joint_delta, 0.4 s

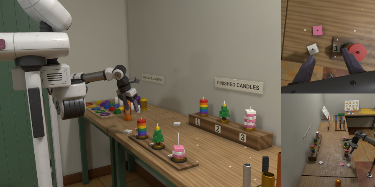R joints -103 96 72 133 92 87 -59, 582 230 162, 33 16 -93, 46 -89 0, 60. Torso joints 578. Base. Camera 161 -1128 483, 32 93 -17, 94 -33 -3

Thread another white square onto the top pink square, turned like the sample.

R451446627476633451494500 B500500500
